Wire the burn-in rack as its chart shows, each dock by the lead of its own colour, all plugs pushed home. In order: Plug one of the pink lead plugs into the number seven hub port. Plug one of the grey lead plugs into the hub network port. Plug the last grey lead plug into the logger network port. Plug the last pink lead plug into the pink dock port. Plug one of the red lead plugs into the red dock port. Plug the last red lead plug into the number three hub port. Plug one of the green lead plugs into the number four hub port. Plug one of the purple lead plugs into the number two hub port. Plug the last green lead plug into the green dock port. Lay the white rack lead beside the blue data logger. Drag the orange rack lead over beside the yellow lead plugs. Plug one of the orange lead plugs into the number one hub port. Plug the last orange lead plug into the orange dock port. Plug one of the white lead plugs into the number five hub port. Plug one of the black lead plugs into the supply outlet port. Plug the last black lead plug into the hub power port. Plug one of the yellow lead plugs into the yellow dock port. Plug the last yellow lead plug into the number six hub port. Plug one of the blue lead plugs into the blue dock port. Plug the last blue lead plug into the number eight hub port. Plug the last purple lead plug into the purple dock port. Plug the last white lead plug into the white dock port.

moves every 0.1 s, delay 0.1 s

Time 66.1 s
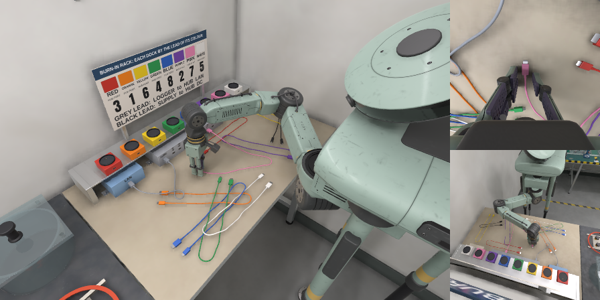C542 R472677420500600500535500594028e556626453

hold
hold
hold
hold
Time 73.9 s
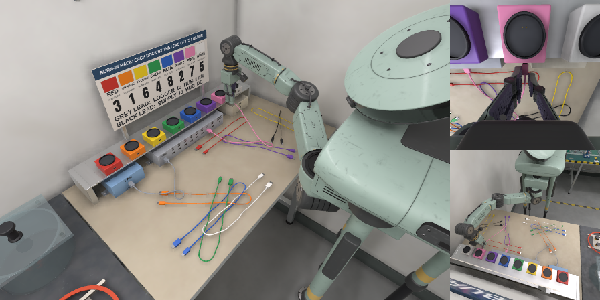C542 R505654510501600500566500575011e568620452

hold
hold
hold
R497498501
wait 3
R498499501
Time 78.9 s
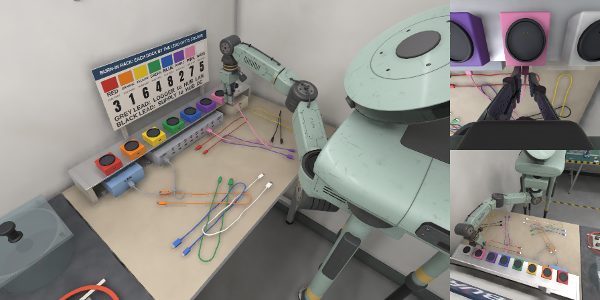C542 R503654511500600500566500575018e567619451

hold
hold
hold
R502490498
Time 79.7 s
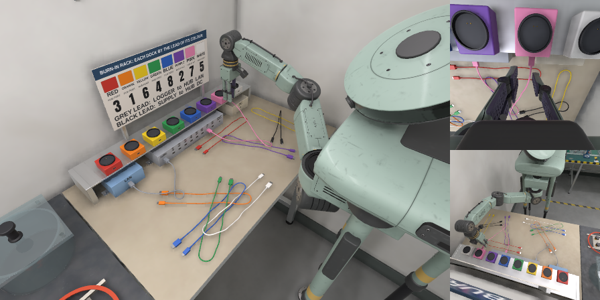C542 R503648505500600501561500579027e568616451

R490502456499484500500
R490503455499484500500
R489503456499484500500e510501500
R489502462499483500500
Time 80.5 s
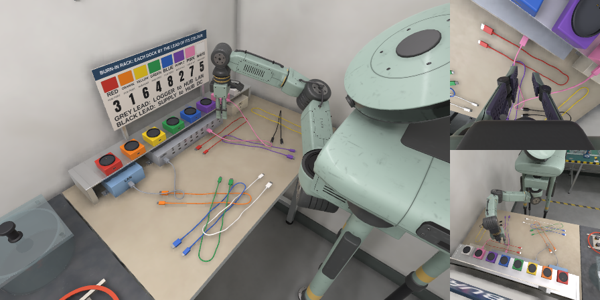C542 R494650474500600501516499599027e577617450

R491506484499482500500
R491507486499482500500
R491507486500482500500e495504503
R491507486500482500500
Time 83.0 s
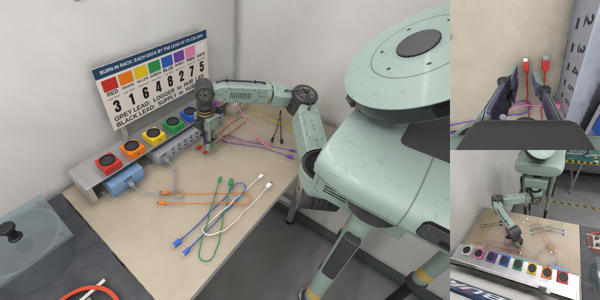C542 R479671449500600500428500569027e568624453

R500504501500497500500
R500507502500496500500
R500510503500496500500
R500511502
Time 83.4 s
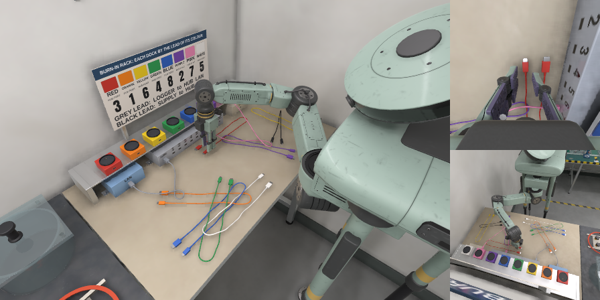C542 R479673450500600500425500566027e568625453

R500510500500499500500
R500507499
R500505500e500499500
hold
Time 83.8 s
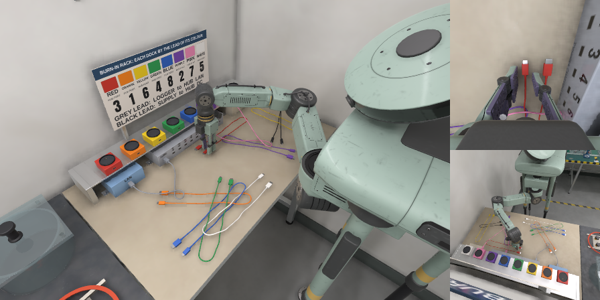C542 R479677450500600500424500565027e569627454

R500501500
hold
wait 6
R500500500500500500479
hold
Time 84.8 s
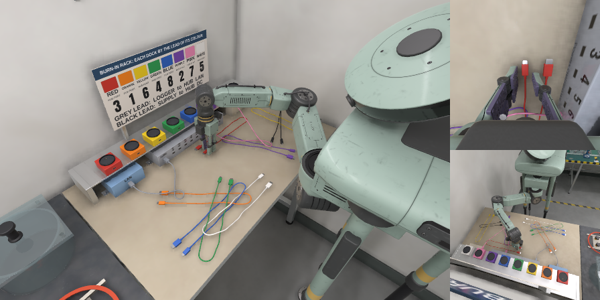C542 R479677450500600500424500565027e569627454

hold
hold
hold
hold
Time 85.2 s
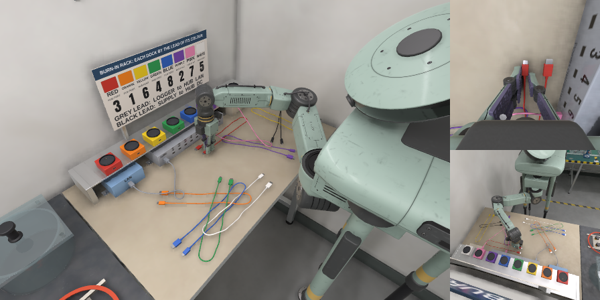C542 R479677450500600500424500565012e569627454

hold
hold
hold
hold
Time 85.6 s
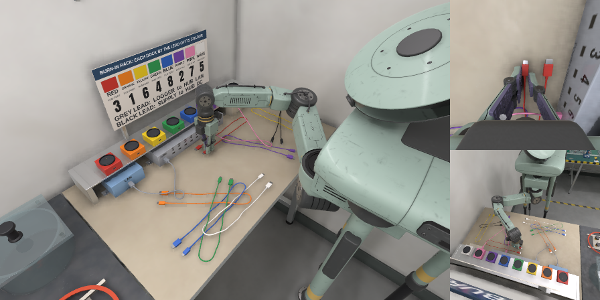C542 R479677450500600500424500565011e569627454

R499491498
R498482495
R494475487500502500500
R490474480500504499500e487482495
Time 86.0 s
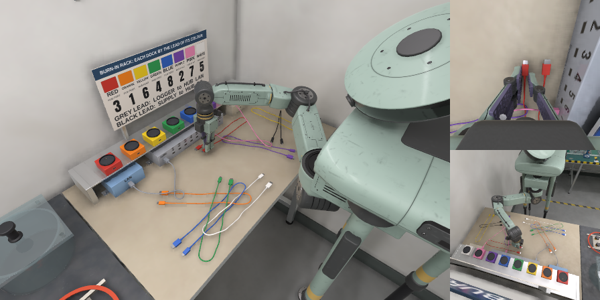C542 R478672449500600500424500565011e568625453

R487478472500507499500
R485484468500509500500
R484489466500510500500
R483491465499510500500e478487494
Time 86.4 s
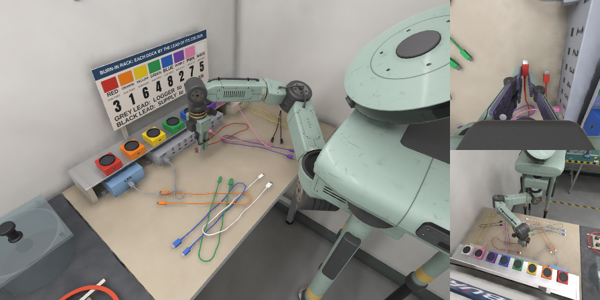C542 R472664437500600501431500573011e561619451

R484493465499510500500
R486493466500510500500
R486493466500510501500e480488492
R484491466500511501500
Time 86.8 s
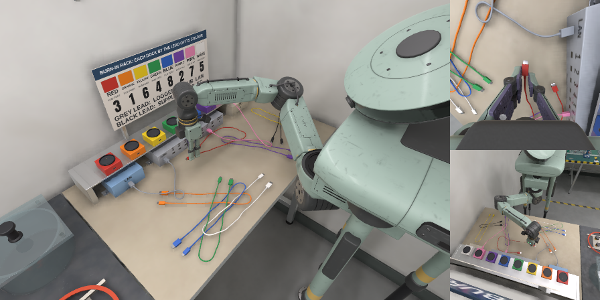C542 R466661422500600500443500582011e552614449

R482491468499512500500
R479492470499512500500e471496490
R478492469500514500500e467501490
R478493468500516500500
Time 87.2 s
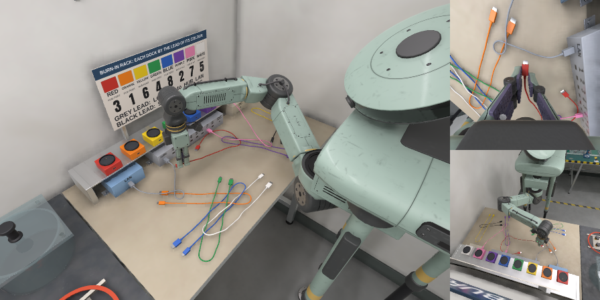C542 R458657409500600500458500591011e541610445

R477495469500517501500
R476497472500517501500e470498485
R476498474500518500500e469505486
R476499475500518500500
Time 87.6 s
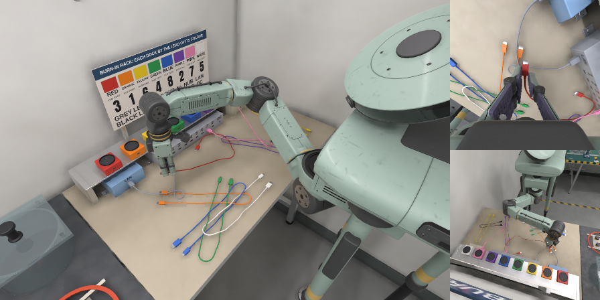C542 R448655397500600500482500598011e528609439

R477499476500518501500
R478498478500518501500
R477497480500518501500
R476498484500517500500
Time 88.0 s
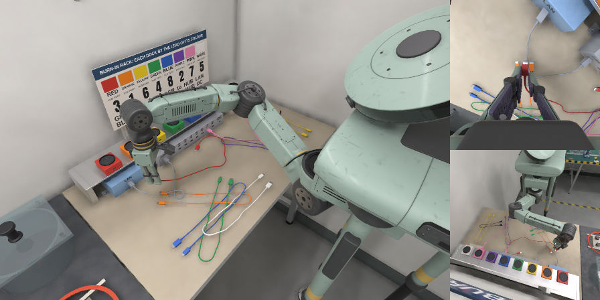C542 R438655387500600500509500600011e516609432

R475499489500517500500e482495481
R474499495500518501500
R474498501500518501500
R474499506500518501500
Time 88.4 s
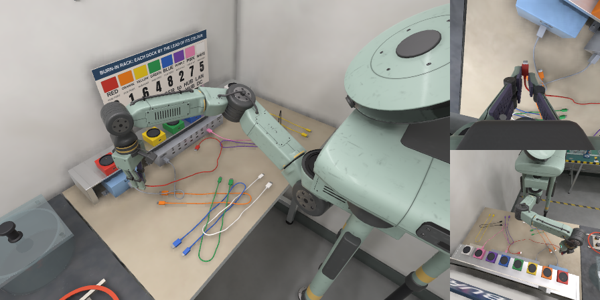C542 R427654383501600500534500594011e507607424

R475500511500518501500
R475500515500517501500
R473501520500515501500e486503485
R472501522501512500500
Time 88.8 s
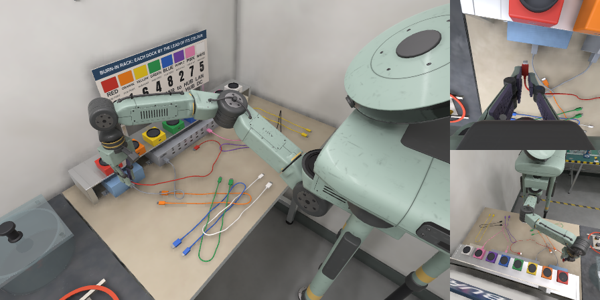C542 R416654388500600499557500582011e501609418

R477501518
R484502513501502501500
R492501508
hold
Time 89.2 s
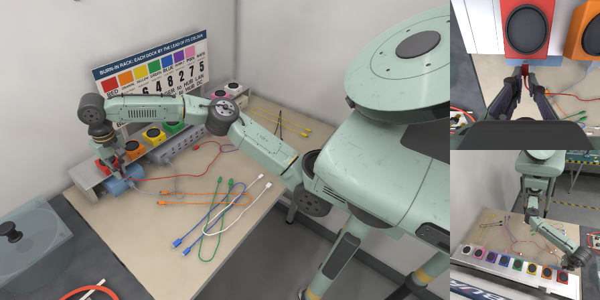C542 R408654395501600500564500577011e495612411

hold
hold
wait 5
R499499500
R498499500
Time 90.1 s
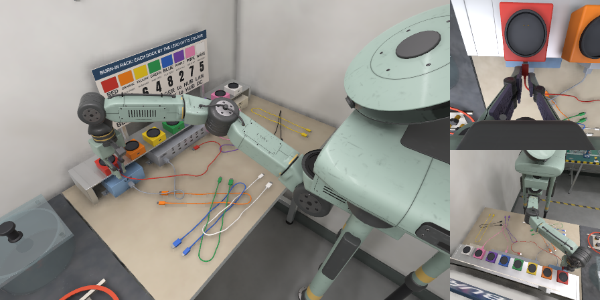C542 R408654396500600500564500577011e495612411

R498499500
hold
hold
hold
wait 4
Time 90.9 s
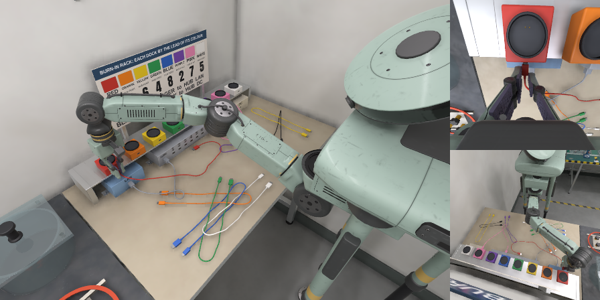C542 R407654396500600500564500577011e494612411

hold
R500500501
hold
R499500502
R498500502
R498500503
R498500503
hold
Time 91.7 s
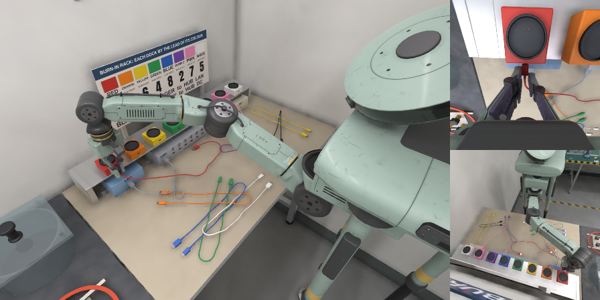C542 R407654396500600500563500577011e494612410

R498500502
hold
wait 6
R497500502
R497499503
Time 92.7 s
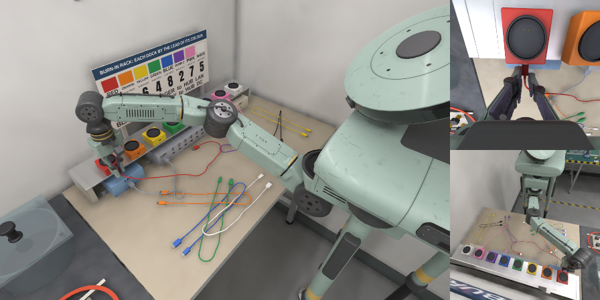C542 R407654397501600500563500577011e493612410

R496499503
R495499504
hold
hold
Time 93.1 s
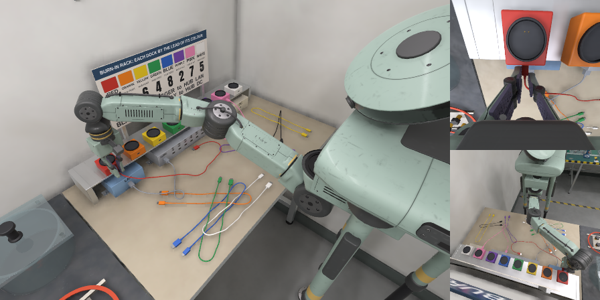C542 R406654397501600499564500577011e493613409

hold
R497500503
R496500503
R496500503
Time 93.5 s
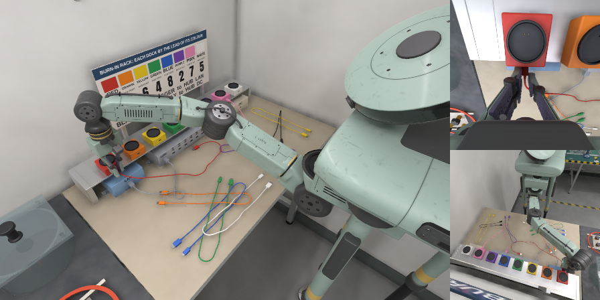C542 R406654397501600500563500577011e492613409

R495500504
R494500505
hold
hold
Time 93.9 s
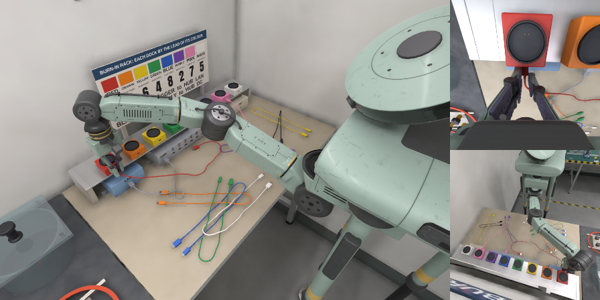C542 R406654397502600499563499577011e492613408

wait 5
R495501504
R496501503
R497501502
R499501501
